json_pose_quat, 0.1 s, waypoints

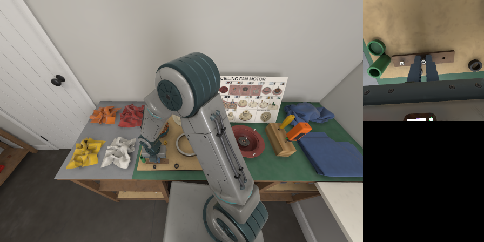R 282 319 33, 0 0 -100, 9 -100 0, 8. Base. Camera 0 158 717, 64 7 -77, 10 -99 0
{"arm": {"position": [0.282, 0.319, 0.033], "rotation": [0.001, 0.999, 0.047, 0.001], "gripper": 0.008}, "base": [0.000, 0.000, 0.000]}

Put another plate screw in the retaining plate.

{"arm": {"position": [0.282, 0.319, 0.043], "rotation": [0.001, 0.999, 0.046, 0.001], "gripper": 0.007}, "base": [0.000, 0.000, 0.001]}
